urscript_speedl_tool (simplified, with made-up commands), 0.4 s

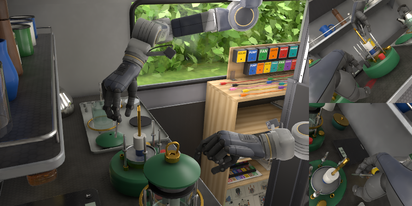R -88 321 666, -4 100 -5, -61 -6 -79, 26, tips 15 27 124, 24 68 126, 6 68 125, -10 40 66, -22 39 60. L 131 415 577, -64 77 6, 76 64 -7, 29, tips 15 -16 124, 15 -77 125, 6 -44 74, -10 -40 66, -21 -39 59. Base. Camera 503, 0 40 92, 100 0 0

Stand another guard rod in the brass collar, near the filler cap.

right: speedl(in_tool([-0.002, -0.002, 0.022, 0.00, 0.00, 0.00]), a=5)
right: rq_move(191)
right: set_thumb([0.000, 0.000, 0.000])
right: set_index([0.000, -0.007, 0.000])
right: set_middle([0.002, -0.005, 0.000])
right: set_ring([0.000, 0.000, 0.000])
right: set_little([0.000, 0.000, 0.000])
left: speedl(in_tool([0.000, 0.000, 0.000, 0.00, 0.00, 0.00]), a=5)
left: rq_move(179)
left: set_thumb([0.000, 0.000, 0.000])
left: set_index([0.000, 0.000, 0.000])
left: set_middle([0.000, 0.000, 0.000])
left: set_ring([0.000, 0.000, 0.000])
left: set_little([0.000, 0.000, 0.000])
set_base([0.000, 0.000, 0.000])
